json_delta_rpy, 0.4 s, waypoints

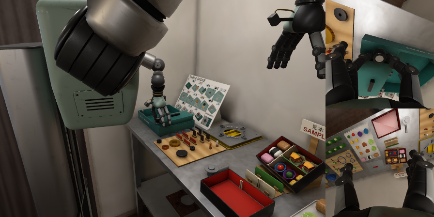R 550 -103 1334, 0 0 -100, 0 100 0, 126, tips 0 -75 145, 23 74 147, 0 74 147, -23 74 147. L 286 552 947, -2 7 -100, -48 88 7, 24, tips 0 21 144, 23 -78 145, 0 -21 146, -23 -78 145. Base. Camera 99 -581 1432, 18 92 -34, 98 -20 -3

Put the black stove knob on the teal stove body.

{"right": {"position": {"x": -0.1, "y": 0.0, "z": 0.1}}, "left": {"position": {"x": -1.7, "y": 2.8, "z": -2.6}, "rotation": {"roll": -2.1, "pitch": -1.3, "yaw": 0.0}, "grip": 0.08, "thumb": {"thumb_x": 0.0, "thumb_y": -22.1, "thumb_z": -8.9}, "index": {"index_x": 0.0, "index_y": 0.4, "index_z": 0.2}, "middle": {"middle_x": 0.0, "middle_y": 33.0, "middle_z": -16.0}, "ring": {"ring_x": 0.0, "ring_y": -0.5, "ring_z": -0.1}}}
